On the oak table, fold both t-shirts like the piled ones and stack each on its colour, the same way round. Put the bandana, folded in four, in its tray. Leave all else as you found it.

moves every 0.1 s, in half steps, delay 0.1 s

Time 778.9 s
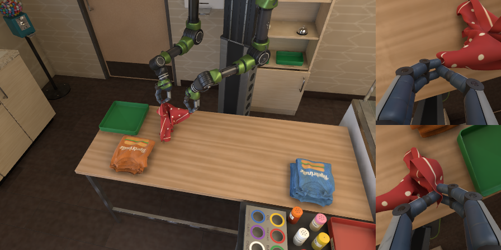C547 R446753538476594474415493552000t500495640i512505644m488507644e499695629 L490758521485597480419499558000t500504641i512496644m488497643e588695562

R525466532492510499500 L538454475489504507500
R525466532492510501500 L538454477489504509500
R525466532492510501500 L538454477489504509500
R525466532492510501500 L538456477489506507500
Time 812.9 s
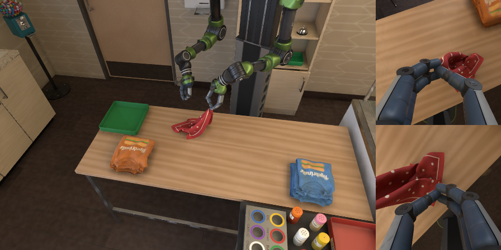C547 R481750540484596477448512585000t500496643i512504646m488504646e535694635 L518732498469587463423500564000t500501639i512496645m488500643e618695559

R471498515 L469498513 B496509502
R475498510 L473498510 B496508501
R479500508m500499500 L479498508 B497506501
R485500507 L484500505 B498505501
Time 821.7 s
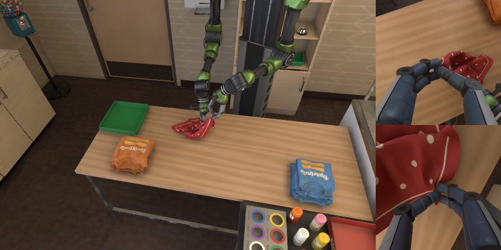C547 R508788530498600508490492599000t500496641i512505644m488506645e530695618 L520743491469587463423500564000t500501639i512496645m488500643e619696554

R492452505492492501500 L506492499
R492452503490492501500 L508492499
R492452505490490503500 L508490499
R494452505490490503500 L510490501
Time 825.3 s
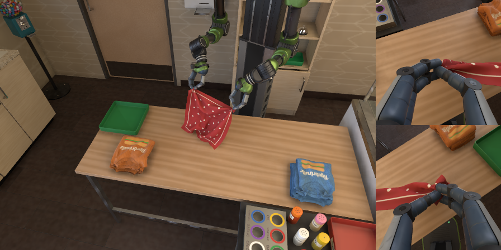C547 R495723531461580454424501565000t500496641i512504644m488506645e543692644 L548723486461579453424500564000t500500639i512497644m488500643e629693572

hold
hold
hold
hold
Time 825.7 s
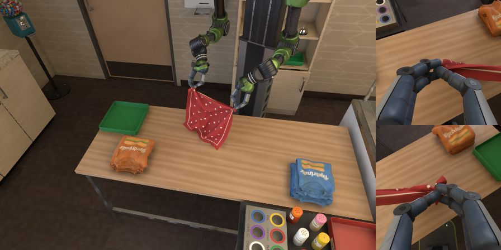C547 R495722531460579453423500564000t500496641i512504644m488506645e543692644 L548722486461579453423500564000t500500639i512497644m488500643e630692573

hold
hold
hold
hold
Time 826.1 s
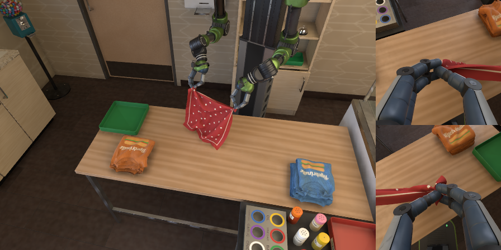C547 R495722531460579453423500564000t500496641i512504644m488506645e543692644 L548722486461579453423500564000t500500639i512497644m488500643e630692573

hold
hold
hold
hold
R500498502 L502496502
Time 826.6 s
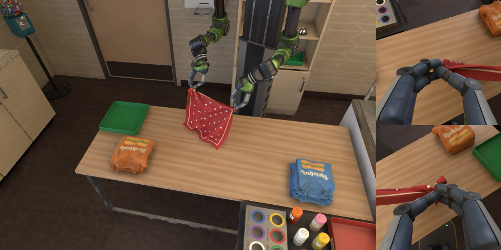C547 R495722531460579453423500564000t500496641i512504644m488506645e543692644 L548722486461579453423500564000t500500639i512497644m488500643e630692573

R498488504496500504500 L500486504496502504500
R497476508493500507500 L499476508493502507500
R495466512491500509500 L497468510489500509500
R495462514489500509500 L495464512489500509500
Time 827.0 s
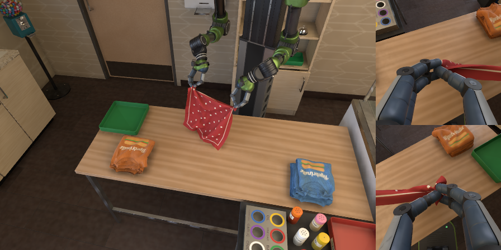C547 R494720531459577451423500564000t500496641i512504644m488506645e543692645 L548720486459577451424500564000t500500639i512497644m488500643e630692573

R495460514487500509500 L495460514487500509500
R497460512487500511500 L495460514487500511500
R497462512487500511500 L495460514487500511500
R495462512487500511500 L495462512487500511500
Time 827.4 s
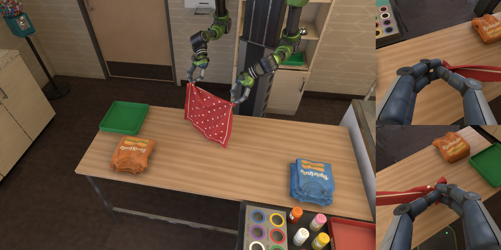C547 R494714533455571446423500564000t500496641i512504644m488506645e546691648 L547714488455571446423500564000t500500639i512497644m488500643e633691576

R495462512487500511500 L495460512487500511500
R495460512487500511500 L495462512487500511500
R495460512487500511500 L495462512489500511500
R495460512489500509500 L495460512489500511500
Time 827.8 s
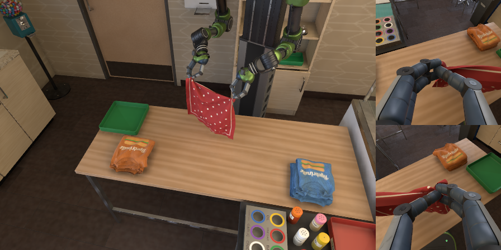C547 R493707535451564441423500564000t500496641i512504644m488506645e549689652 L546707490450564441423500564000t500500639i512497644m488500643e637689580

R495460512489500511500 L495460512489500511500
R493462511487500511500 L495460512487500509500
R495462512487500511500 L495462512487500509500
R495464512489500509500 L495464512487500509500
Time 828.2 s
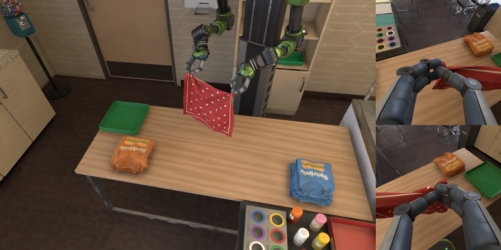C547 R492701537448558437423500564000t500496641i512504644m488506645e551688654 L545701491448558438423500564000t500500639i512497644m488500643e639688581

R497472508491502507500 L497474508
hold
hold
hold
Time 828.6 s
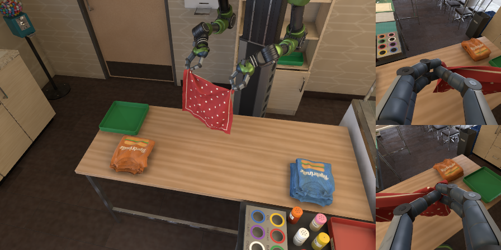C547 R491697538445553435424500565000t500496641i512504644m488506645e553687656 L545697493446553435423500564000t500500639i512497644m488500643e641687583

hold
hold
hold
hold
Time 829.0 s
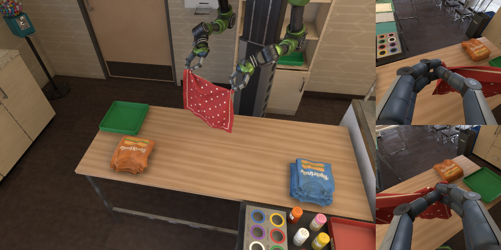C547 R491697538445553435424500565000t500496641i512504644m488506645e553686657 L544697493446553435423500564000t500500639i512497644m488500643e642687583

hold
hold
hold
hold
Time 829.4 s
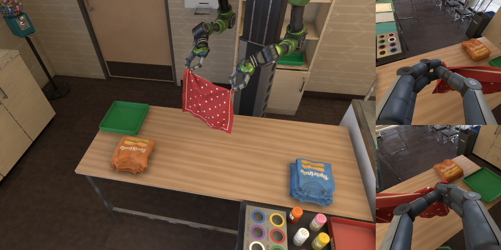C547 R491697538445553435424500565000t500496641i512504644m488506645e553686657 L545697493446553435423500564000t500500639i512497644m488500643e642687583

hold
hold
hold
hold
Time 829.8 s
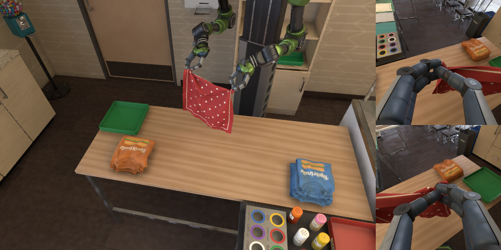C547 R491697538445553435424500565000t500496641i512504644m488506645e553686657 L545697493446553435423500564000t500500639i512497644m488500643e642687583

hold
hold
hold
hold
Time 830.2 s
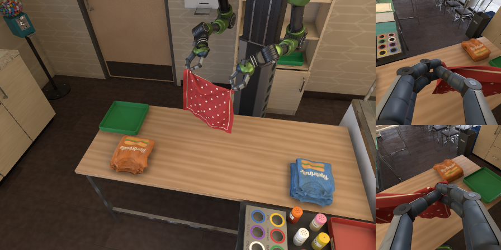C547 R491697538445553435424500565000t500496641i512504644m488506645e553686657 L545697493446553435423500564000t500500639i512497644m488500643e642687583

hold
hold
hold
hold
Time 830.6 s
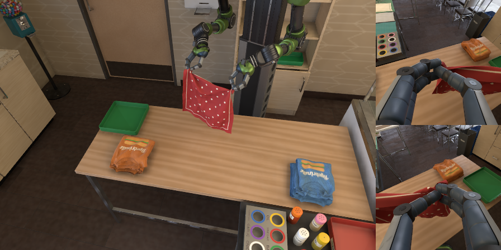C547 R491697538445553435424500565000t500496641i512504644m488506645e553686657 L545697493446553435423500564000t500500639i512497644m488500643e642687583

hold
hold
hold
hold
hold
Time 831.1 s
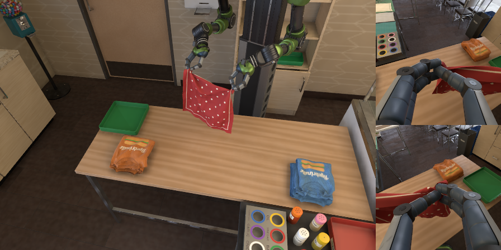C547 R491697538445553435424500565000t500496641i512504644m488506645e553686657 L545697493446553435423500564000t500500639i512497644m488500643e642687583

hold
hold
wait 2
R504516500504498498500 L504516500502500498500
R508532497506498495500 L506532497506500495500
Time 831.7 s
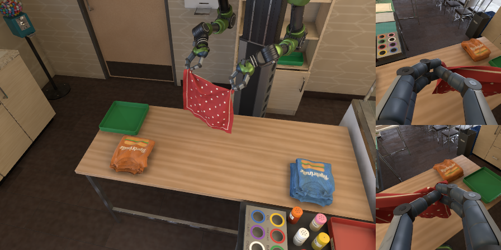C547 R491697538445553435424500565000t500496641i512504644m488506645e553686657 L545697493446553435423500564000t500500639i512497644m488500643e642687583

R509546493509500493500 L507546493509500493500
R507550489509500493500 L505550492509500493500
R505550488509500491500 L503550490509500493500
R501550486509500491500 L501548486509500491500
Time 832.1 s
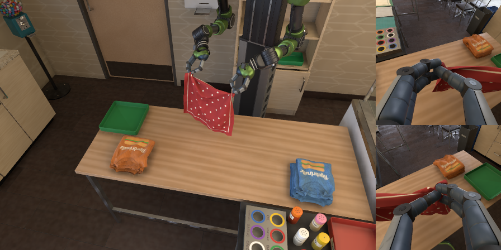C547 R492703537447557437423500564000t500496641i512504644m488506645e552687656 L545703492447557437423500564000t500500639i512497644m488500643e640687583

R496546482509500491500 L496546482509500491500
R492544475511500491500 L492544475511500491500
R487542465511500491500 L485542465511500491500
R480542456511500491500 L480542456511500491500
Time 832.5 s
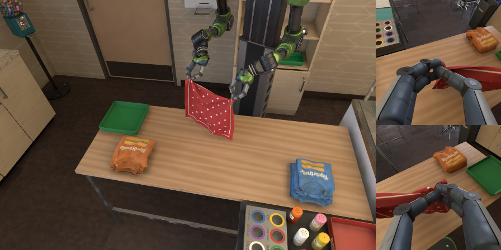C547 R492711534450562440423500564000t500496641i512504644m488506645e549689653 L545711489450562440423500564000t500500639i512497644m488500643e637689580

R476540452509500493500 L477540450509500491500
R473538448509500493500 L475540448509500491500
R474538450509500493500 L475538448509500493500
R475536450509500493500 L474536450509500493500
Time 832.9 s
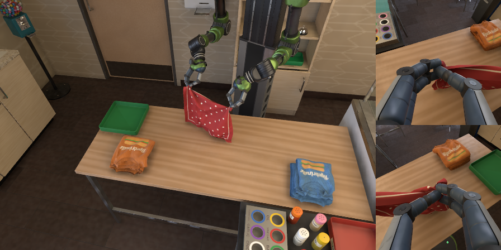C547 R488718527453568444424500564000t500496641i512504644m488506645e544692644 L542718482453568444423500564000t500500639i512497644m488500643e631693572

R475536450507500493500 L474534452509500493500
R474534450507500493500 L474534450507500493500
R472534450507500493500 L474534450507500493500
R472532450507500493500 L472534450507500493500
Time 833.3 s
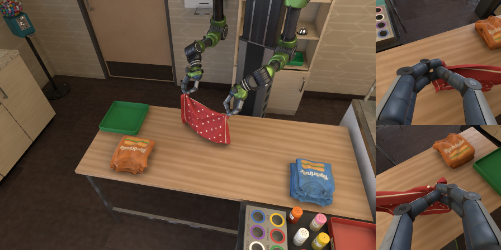C547 R484724519455572447424500564000t500496641i512504644m488506645e538695634 L537724474456572447423500564000t500500639i512497644m488500643e624695563

R472532450507500493500 L472532450507500493500
R472532450507500493500 L472532450507500493500
R472534452507500493500 L472534452507500493500
R472534454507500493500 L472534452507500493500
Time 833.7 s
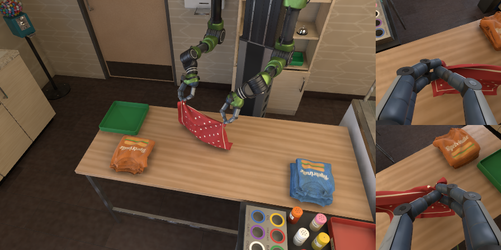C547 R479730510458576451424500565000t500496641i512504644m488506645e531696622 L532730465459577451423500564000t500500639i512497644m488500643e616696551

R474534454507500493500 L474534454507500493500
R474534456507500493500 L474534456507500493500
R474536456507500493500 L474536458507500493500
R474536458507500493500 L474536458507500493500
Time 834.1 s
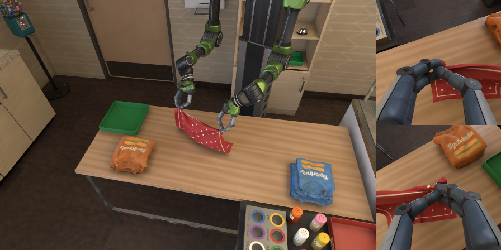C547 R474736502461580454424500565000t500496641i512504644m488506645e526695613 L527736457461580454423500564000t500500639i512497644m488500643e610695542

R474536460507500493500 L474536458507500493500
R474536460507500493500 L474536460507500493500
R474538460507500493500 L474538460507500493500
R477538462507500493500 L477538462507500493500
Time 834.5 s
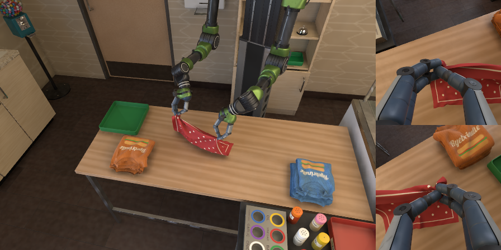C547 R471741496464583457424500565000t500496641i512504644m488506645e522694606 L524742451464583457423500564000t500500639i512497644m488500643e606693536

R477538462507500493500 L477538462507500493500
R475538464507500493500 L477538464507500493500
R475538464509500493500 L477538464509500493500
R477536468507500493500 L477536468
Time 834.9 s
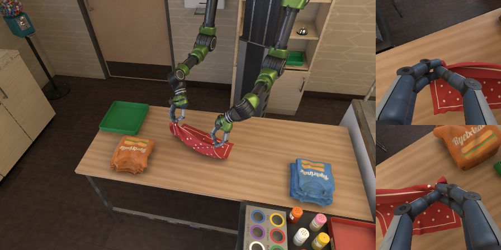C547 R466749489467586461424500565000t500496641i512504644m488506645e515690595 L519749444468586461424500564000t500500639i512497644m488500643e598689525

R484526477506500495500 L484524477506500495500
hold
hold
L502500502
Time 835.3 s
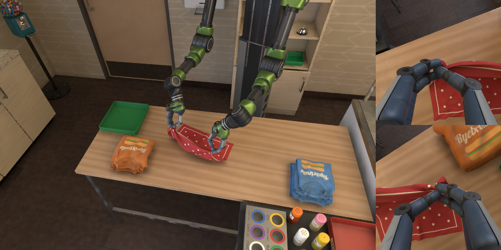C547 R463753485470588464424500565000t500496641i512504644m488506645e512688590 L517753440470588464424500564000t500500639i512497644m488500643e595687520

hold
hold
hold
hold
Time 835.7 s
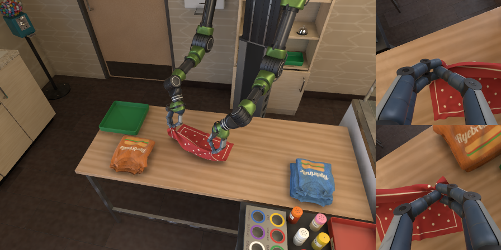C547 R464753486470588464424500565000t500496641i512504644m488506645e511687590 L517753440470588464424500564000t500500639i512497644m488500643e595687520

L500498502
hold
R502498504500494500500 L505498514500494500500
R501502506500486500500 L515500529500488502500
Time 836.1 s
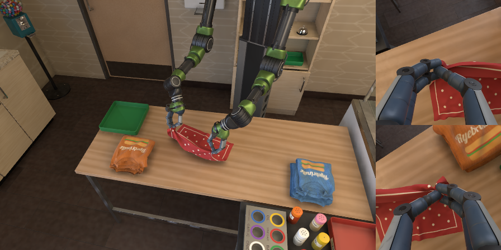C547 R463753485470588464424500565000t500496641i512504644m488506645e511687590 L517754440470588464423500564000t500500639i512497644m488500643e595687520

R501504510500482500500 L522504542500482502500
R501506514500480500500 L526506550500480502500
R503506516500482500500 L527508552500482500500
R504508518500484500500 L527510552500486500500
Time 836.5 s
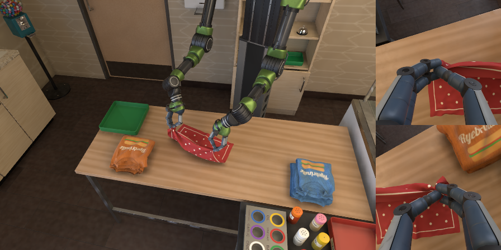C547 R464754487473588462418500557000t500496641i512504644m488506645e510687590 L520754446473588462418499557000t500500639i512497644m488500643e600691529

R506510522 L526512548500490498500
R508514525500494498500 L526512544
R513516531502498498500 L524514542502496498500
R517518537504498498500 L524518542504498498500
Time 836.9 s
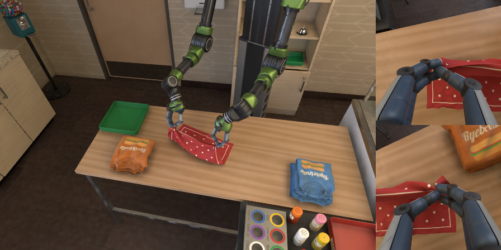C547 R464756490476588460415500553000t500496641i512504644m488506645e511688592 L524756453476588460415500553000t500500639i512497644m488500643e604693536

R522520540506500497500 L522520542504500498500
R524522542506500497500 L522522540506500497500
R526524544508500495500 L521524538506500495500i500519490
R526524542508500495500 L521526536508500495500
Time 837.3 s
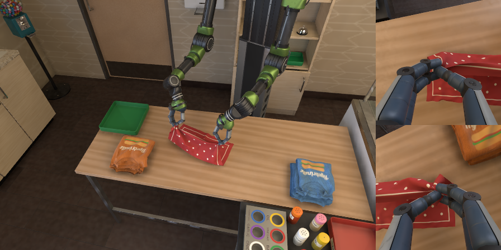C547 R467759495477590462415500552000t500496641i512504644m488506645e513690595 L527759459477590462415500552000t500500639i512497644m488500643e607694539

R526528540508500495500 L521528536508500495500
R523530538508500495500 L521530536508500495500i500519489
R523532538508500495500 L521532536508500495500
R521534536510500495500 L521534536510500495500
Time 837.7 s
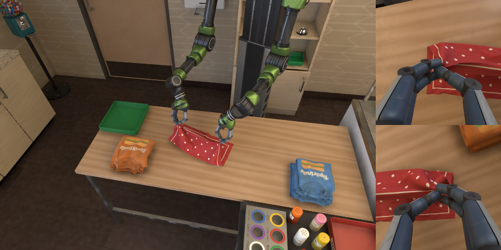C547 R472764502480592466415500552000t500496641i512504644m488506645e516691599 L531764465479592466415500552000t500500639i512498644m488500643e609695542

R521536536510500495500 L523538536510500495500
R521538534510500495500 L521538534512500495500
R521538532509500493500 L521538532511500493500
R519538530509500493500 L519536530509500493500
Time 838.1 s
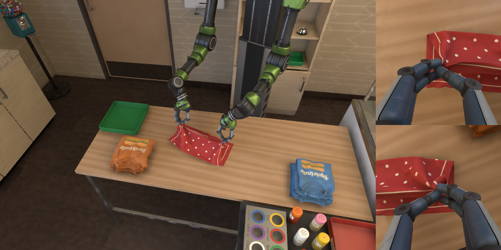C547 R474769507482594470415500552000t500496641i512504644m488506645e517692601 L534770470482594470415500552000t500500639i512498644m488500643e610695544

R516536527509500493500 L516536527509500493500
R514534525510500495500 L514534525510500495500
R514532523510500495500 L514532523510500495500
R514532521510500495500 L512532521508500495500
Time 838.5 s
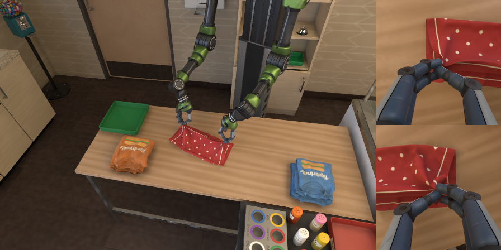C547 R477775511485596475415500552000t500497641i512505644m488506645e517692601 L536776474485596475415500552000t500500639i512498644m488500643e610695544

R512530519508500495500 L512530519508500495500
R512530517508500495500 L510530517508500495500
R509528515508500495500 L509528515508500495500
R509528513508500495500 L509528513508500495500
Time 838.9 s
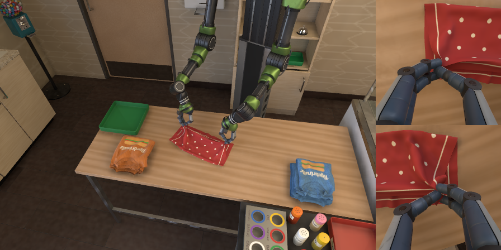C547 R479781514488597480415500553000t500497641i512505645m488506645e516691599 L538781478488597480415500552000t500500639i512498644m488500643e609695543

R507522511 L507522511506500495500
R505512508504500498500 L505514508
hold
hold
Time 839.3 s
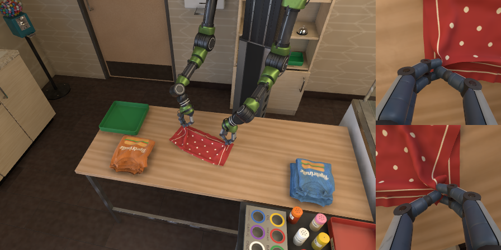C547 R480785516490598483415500553000t500497641i512505645m488506645e515691598 L539785479490598483415500552000t500500639i512498644m488500643e608695542

hold
hold
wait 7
R505504508504500498500 L505504508504500500500
R507508513508500495500 L509508513508500497500
